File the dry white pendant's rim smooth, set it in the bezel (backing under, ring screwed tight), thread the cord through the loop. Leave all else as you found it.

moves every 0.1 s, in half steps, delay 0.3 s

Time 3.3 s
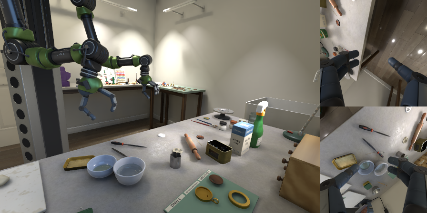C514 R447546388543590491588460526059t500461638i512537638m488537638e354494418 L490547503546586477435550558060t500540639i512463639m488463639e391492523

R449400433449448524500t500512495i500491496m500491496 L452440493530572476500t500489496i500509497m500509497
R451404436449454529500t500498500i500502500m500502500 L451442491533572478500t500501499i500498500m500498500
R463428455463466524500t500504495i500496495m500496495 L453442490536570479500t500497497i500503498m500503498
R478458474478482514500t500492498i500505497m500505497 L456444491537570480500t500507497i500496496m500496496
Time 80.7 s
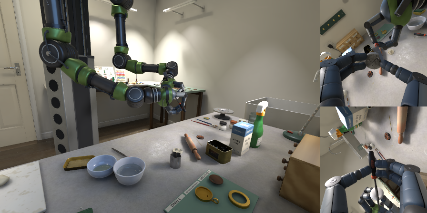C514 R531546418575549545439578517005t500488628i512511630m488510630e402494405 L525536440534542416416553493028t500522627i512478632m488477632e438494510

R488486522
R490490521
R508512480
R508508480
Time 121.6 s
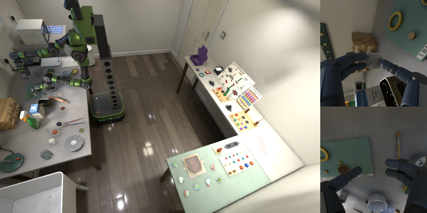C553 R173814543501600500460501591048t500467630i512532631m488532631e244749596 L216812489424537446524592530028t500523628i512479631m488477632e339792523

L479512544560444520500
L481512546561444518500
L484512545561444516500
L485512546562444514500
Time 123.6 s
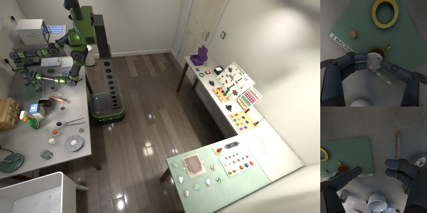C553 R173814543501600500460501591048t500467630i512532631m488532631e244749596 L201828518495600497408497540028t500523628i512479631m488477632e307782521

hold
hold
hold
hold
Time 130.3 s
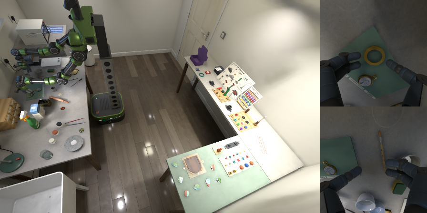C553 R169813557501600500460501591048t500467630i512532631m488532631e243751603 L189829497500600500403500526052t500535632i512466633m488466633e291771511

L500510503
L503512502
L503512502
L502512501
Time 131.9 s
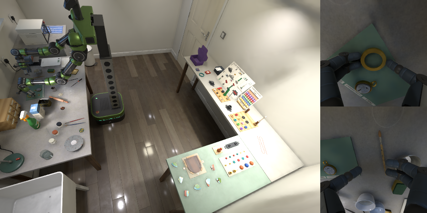C553 R169814557501600500460501591048t500467630i512532631m488532631e243751603 L189834498500600500403500526052t500534632i512466633m488466633e290770511

L503496500498498499500t500496498i500504498m500505497
Lt500495497i500505497
L502496501i500505498m500505498
Lt500501500i500499500m500499500
Lt500498500i500501500m500501500
hold
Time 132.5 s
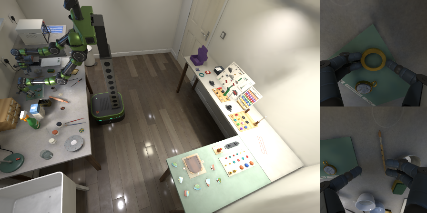C553 R169814557501600500460501591048t500467630i512532631m488532631e243751603 L189834498501600500403501525047t500533631i512469632m488469631e290770511

Lt500495498i500504499m500504499
Li500504498m500504498
Lt500494498i500505498m500505498
hold
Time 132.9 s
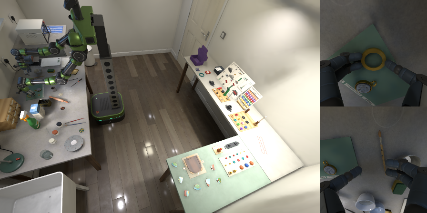C553 R169813557501600500460501591048t500467630i512532631m488532631e243751603 L189834498501600500403501525046t500531630i512469631m488469631e290770512

Li500504499m500504499
Lt500495498i500505499m500505499
Lt500494498
Li500506499m500506499
hold
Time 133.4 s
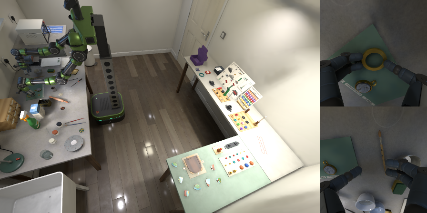C553 R169813557501600500460501591048t500467630i512532631m488532631e243751603 L189834498500600500403501525042t500529629i512471630m488471630e290770512

Lt500492498i500507498m500507498
hold
Lt500491497i500508497m500508497
hold
Lt500490496i500509497m500509497
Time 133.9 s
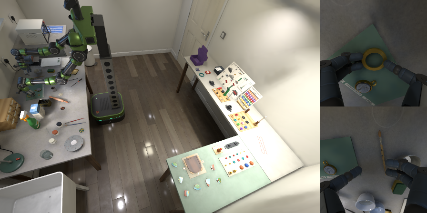C553 R169813557501600500460501591048t500467630i512532631m488532631e243751603 L189834498500600500403500525041t500529629i512471631m488471631e290770512

hold
Lt500488495i500510496m500510496
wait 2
L503494502t500487494i500511496m500511496
L506486505
L511470516t500486493i500512495m500512495
L517456530500502500500
L533460562t500485493i500513495m500513495
L550472590500504500500
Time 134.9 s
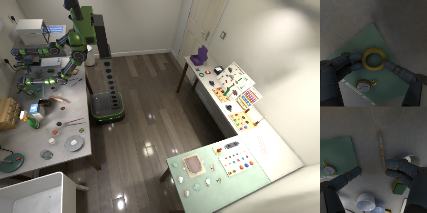C553 R169814557501600500460501591048t500467630i512532631m488532631e243751603 L189833498501600500403501525041t500529629i512471631m488471631e291770512

L556492602500504500500t500484492i500514494m500514494
L552504591500504500500
L537512568t500483491i500515494m500515494
L526514542
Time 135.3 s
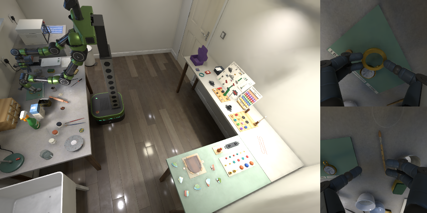C553 R169813557501600500460501591048t500467630i512532631m488532631e243751603 L194828508500600499404500526041t500529629i512471631m488471631e296775515

L513510522
hold
hold
hold
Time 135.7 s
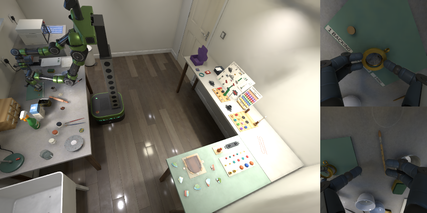C553 R169813557501600500460501591048t500467630i512532631m488532631e243751603 L200829519500600499404500528041t500529629i512471631m488471631e303780521

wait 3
L502500501
L500504503
L500508503
L500510503
L502510501
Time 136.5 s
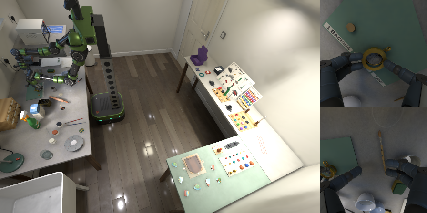C553 R169813557501600500460501591048t500467630i512532631m488532631e243751603 L200830520500600500404501528041t500529629i512471631m488471631e303780521

L502510501
L503512500
L503512500
L503498500
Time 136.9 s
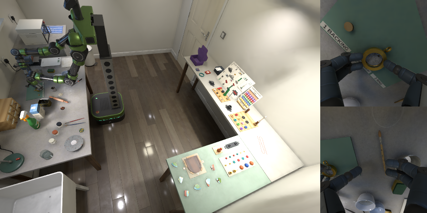C553 R169813557501600500460501591048t500467630i512532631m488532631e243751603 L200832520500600500404500528041t500529629i512471631m488471631e303780521

hold
hold
hold
hold
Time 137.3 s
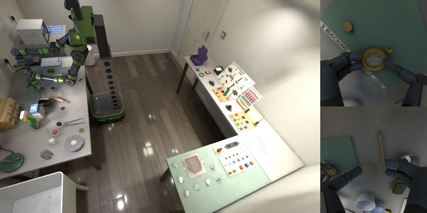C553 R169813557501600500460501591048t500467630i512532631m488532631e243751603 L200832520500600500404500528041t500529628i512471631m488471631e303780521

hold
L503498500500506500500
L503500500500540500500
L503502500500578500500
L503504500500608500500
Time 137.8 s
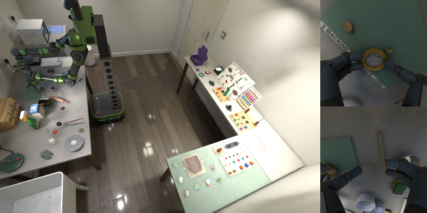C553 R169813557501600500460501591048t500467630i512532631m488532631e243751603 L200832520500600499404500528041t500529628i512470631m488471631e303780521

L501506498503620500500
L501506498503626500500
L501504498503626500500
L501504498500626500500
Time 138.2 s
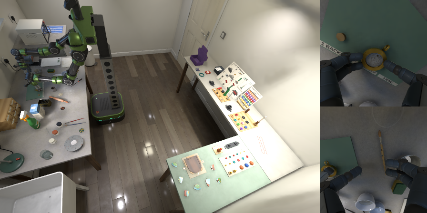C553 R169813557501600500460501591048t500467630i512532631m488532631e243751603 L200832520500600499423501563041t500529628i512470631m488471631e301779519

L501502498501620498500
L503502500501588498500
L503502500501550498500
L504502501
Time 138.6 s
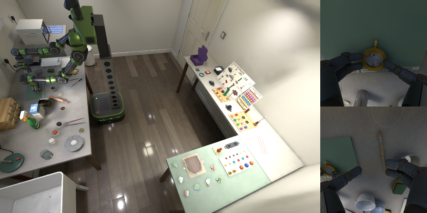C553 R169813557501600500460501591048t500467630i512532631m488532631e243751603 L200833520499600499481500598041t500529628i512470631m488471631e291771515

Lt500483493i500516493m500516493
hold
hold
L503498500500500500500
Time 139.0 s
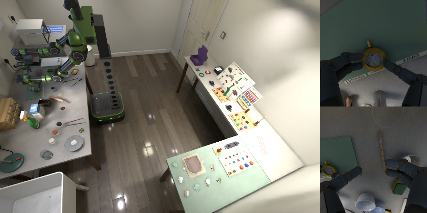C553 R169814557501600500460501591048t500467630i512532631m488532631e243751603 L200833519499600501511499599041t500529628i512470631m488471631e283764514

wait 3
Lt500489496i500510496m500510496
Lt500498500i500502500m500502500
Lt500501500i500499500m500499500
Lt500503501i500497500m500497500
Lt500504502i500496501m500496501
hold
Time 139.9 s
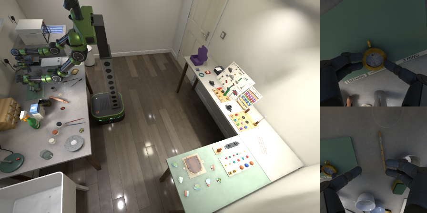C553 R169813557501600500460501591048t500467630i512532631m488532631e243751603 L200832519499600501512499599042t500529628i512471631m488471631e283764514

Lt500503502
Lt500502502
L502496501t500501500i500505499m500505499
L502488501
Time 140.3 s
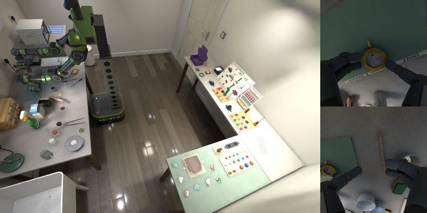C553 R169813557501600500460501591048t500467630i512532631m488532631e243751603 L200832519499600501511499599048t500533630i512467632m488467632e283764514

L500482503498484499500
L502484501498444499500i500506499m500506499
L502490501498406499500t500496499i500503499m500503499
L504496501500378500500t500489495i500507497m500507497
L504496501502366501500t500495500i500502500m500502500
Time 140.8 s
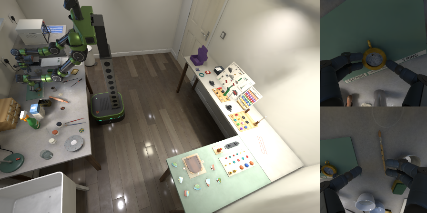C553 R169813557501600500460501591048t500467630i512532631m488532631e243751603 L199831520500600500510500599046t500534630i512471631m488471631e283764514

L506498502500364503500t500496501
L505498504500362503500t500498500i500502500m500502500
L504498505500362503500t500499501i500500501m500499501
L501500506500378503500t500499501
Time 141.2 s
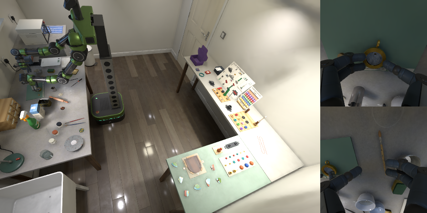C553 R169813557501600500460501591048t500467630i512532631m488532631e243751603 L199830519501600499454501589032t500526627i512477629m488477629e293773516

L499508504500418503500t500500501m500499501
L500514503500474503500i500499500
L502512501500540500500
L502508497500592500500
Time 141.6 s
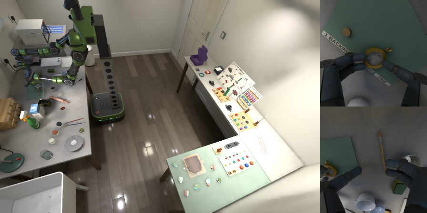C553 R169813557501600500460501591048t500467630i512532631m488532631e243751603 L200830520501600500406501533032t500526629i512477630m488476630e303780521

L504506498501622498500
L503506500501636498500
L503506500501640498500
L502506501501640498500
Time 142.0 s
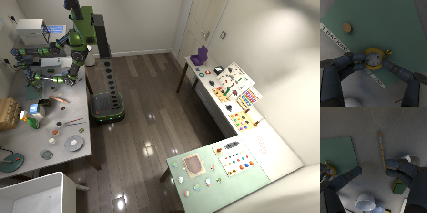C553 R169813557501600500460501591048t500467630i512532631m488532631e243751603 L200832520500600499407500536032t500525629i512476631m488476631e302780520

L504506501503640500500t500500502
L506502502503626500500
L506496502503586500500
L507492500501530498500
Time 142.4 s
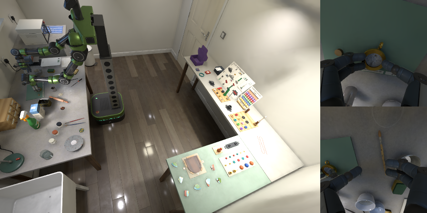C553 R169813557501600500460501591048t500467630i512532631m488532631e243751603 L199832519500600499456501590032t500525628i512476631m488476631e293773516

L506492499501462498500
L507494500501412498500
L506496502500380500500
L506496502500368500500t500500499
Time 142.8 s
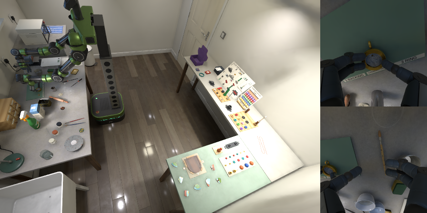C553 R169814557501600500460501591048t500467630i512532631m488532631e243751603 L199831520499600500507500600032t500525630i512476631m488476631e284764514

L503498502502364501500
L503498502502362501500
L502498504500362503500
L502498504500378503500
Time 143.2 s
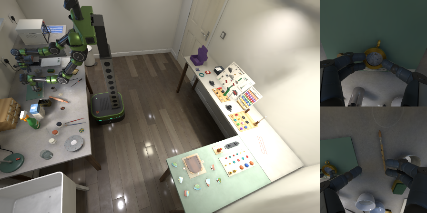C553 R169813557501600500460501591048t500467630i512532631m488532631e243751603 L200831519501600499454501589032t500525630i512476631m488476631e294773516

L501504506500418503500
L500510503500474503500
L502510501500540500500
L501508498500592500500
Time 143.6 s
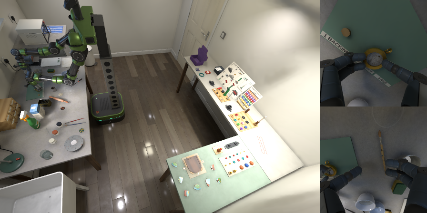C553 R169813557501600500460501591048t500467630i512532631m488532631e243751603 L200831519501600500406501533032t500525629i512476631m488476631e302780520

L503506500500622500500
L503506500500636500500
L503506500500640500500t500501502
L502506501501640498500
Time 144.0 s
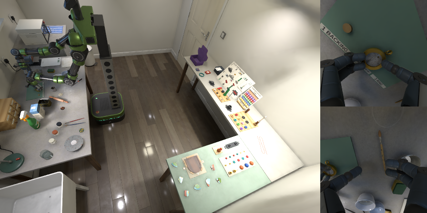C553 R169813557501600500460501591048t500467630i512532631m488532631e243751603 L200832520500600500407500536031t500524628i512476631m488476631e302779520

L503506502501640498500
L506504502504626498500t500502502
L506504502504586498500t500502503
hold
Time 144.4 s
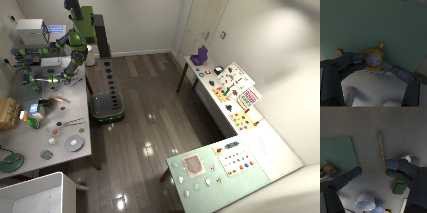C553 R169813557501600500460501591048t500467630i512532631m488532631e243751603 L199832519499600498456501590031t500524628i512476631m488476631e293773516

L507504500501518498500t500502503
hold
Lt500503502
hold
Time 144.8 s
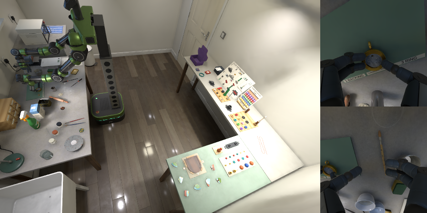C553 R169814557501600500460501591048t500467630i512532631m488532631e243751603 L199832520499600500508500600031t500524629i512476631m488476631e283764514

hold
L506502499
L506496499498498499500
L506494499498466499500
L506494502500426500500t500503501
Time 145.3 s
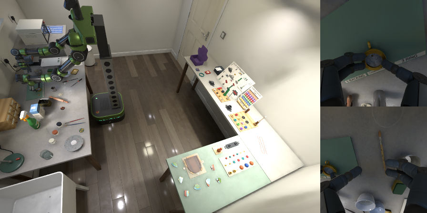C553 R169813557501600500460501591048t500467630i512532631m488532631e243751603 L199832520500600500511500599032t500525630i512476631m488476631e282763514

L506496502500390500500
L506496502502370501500t500501500
L505498504502364501500
L505498504500362503500t500498499
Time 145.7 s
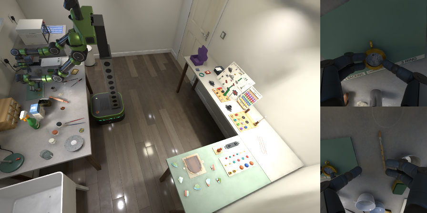C553 R169814557501600500460501591048t500467630i512532631m488532631e243751603 L199831519500600499496501600033t500526631i512476631m488476631e285766515

L504498505500362503500
L502498504500366503500t500498499
L500502503500398503500
L500508503
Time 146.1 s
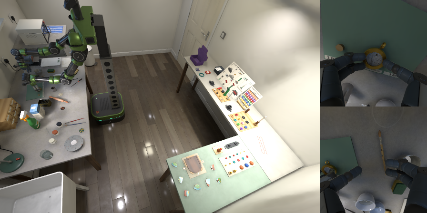C553 R169813557501600500460501591048t500467630i512532631m488532631e243751603 L200831519501600499431501572034t500527631i512476631m488476631e298776518

L500510503500508503500
L502508501500568500500
L503506500500610500500
L503506500501632498500
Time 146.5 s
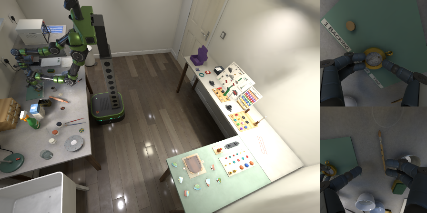C553 R169813557501600500460501591048t500467630i512532631m488532631e243751603 L200832520500600500402500519032t500525630i512476631m488476631e303780521

L503506500501638498500
L503506500501640498500
L503506500501640498500
L504506501501638498500t500501502
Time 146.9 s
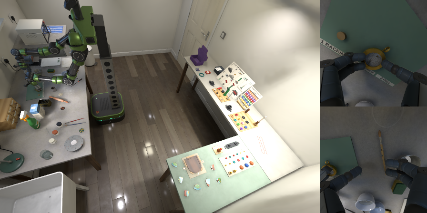C553 R169813557501600500460501591048t500467630i512532631m488532631e243751603 L199832520500600499420500559032t500525629i512476631m488476631e300778519

L506506502504608498500
L506504502504566498500
L507506500
Lt500502502
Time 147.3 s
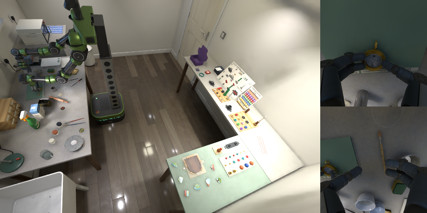C553 R169813557501600500460501591048t500467630i512532631m488532631e243751603 L199832520499600499483501598032t500525628i512476631m488476631e288769515

hold
Lt500502502
hold
L507504500t500502502
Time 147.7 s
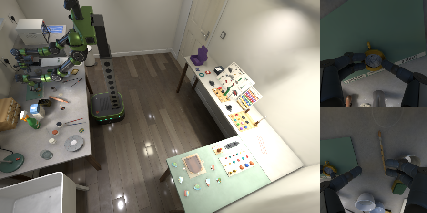C553 R169813557501600500460501591048t500467630i512532631m488532631e243751603 L199832520500600500510500599031t500524629i512476631m488476631e282763514

L510498500
L511494498498486499500
L510494500498446499500t500502502
L507494500500406500500
L506496502500378503500
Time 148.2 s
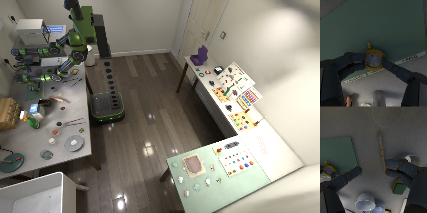C553 R169813557501600500460501591048t500467630i512532631m488532631e243751603 L199832520500600500511500599032t500525629i512476631m488476631e282763514

L506498502500366503500
L505498504500362503500
L505498504502362501500t500499499
L502498504502362501500
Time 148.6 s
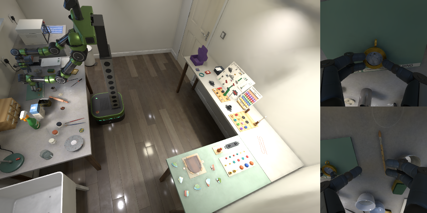C553 R169813557501600500460501591048t500467630i512532631m488532631e243751603 L200831519501600499471501596034t500527631i512476631m488476631e291771515

L500500503500378503500
L499506504500418503500t500499499
L500510503500472503500
L502510501500538500500
